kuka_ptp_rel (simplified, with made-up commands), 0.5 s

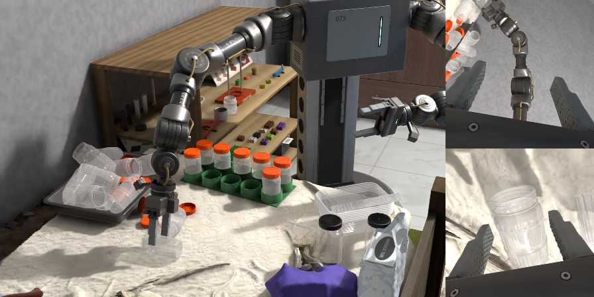R joints 79 61 -120 50 -38 8 32, 536 -730 49, 28 -20 -94, -81 48 -34, 65. L joints 56 27 -90 115 6 -7 164, 436 -111 268, 17 -98 0, 31 5 95, 76. Torso joints 498. Base. Camera 1811 -758 923, -89 15 -44, 19 98 -5

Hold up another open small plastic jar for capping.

R: PTP_REL {A1 -3.40, A2 -2.78, A3 0.22, A4 -5.74, A5 2.04, A6 3.19, A7 -0.01}
